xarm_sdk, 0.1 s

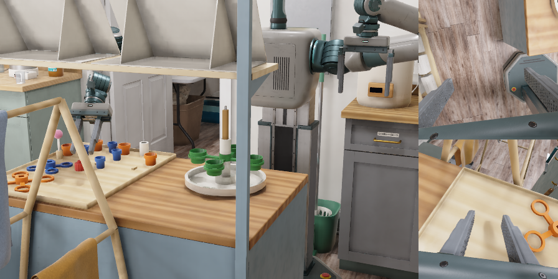R 777 -407 113, 68 19 -71, 26 -96 0, 49. L 427 400 304, 0 0 -100, 0 -100 0, 128. Base. Camera 2226 708 618, -88 -41 -26, -42 91 0
right.set_servo_cartesian([777.1, -407.1, 113.2, -179.7, -44.9, 15.1])
right.set_gripper_position(323)
left.set_servo_cartesian([427.3, 400.0, 303.8, 180.0, 0.1, 0.1])
left.set_gripper_position(850)
base.move(0.0, 0.0, 0.0)

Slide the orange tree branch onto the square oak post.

right.set_servo_cartesian([812.5, -471.9, 101.0, -179.9, -45.3, 9.6])
left.set_servo_cartesian([427.2, 400.0, 303.7, 180.0, 0.1, 0.1])
base.move(0.1, 0.0, 0.0)
